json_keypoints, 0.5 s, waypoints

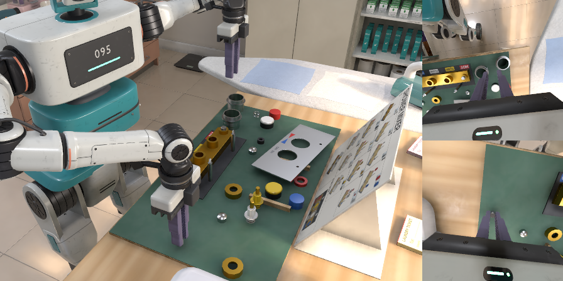R 484 -118 35, 0 0 -100, -21 98 0, 14. L 245 408 172, 0 0 -100, -21 98 0, 26. Base. Camera 944 -594 762, -50 65 -57, 79 62 0
{"right": {"points": [484.0, -118.3, 155.1, 488.1, -135.0, 35.1, 480.9, -101.3, 35.1]}, "left": {"points": [244.6, 408.1, 292.4, 240.1, 430.9, 172.4, 249.8, 385.5, 172.4]}, "base": [0.0, 0.0, 0.000]}

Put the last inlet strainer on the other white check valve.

{"right": {"points": [398.2, -2.6, 205.5, 400.8, -12.4, 85.5, 396.6, 7.3, 85.5]}}
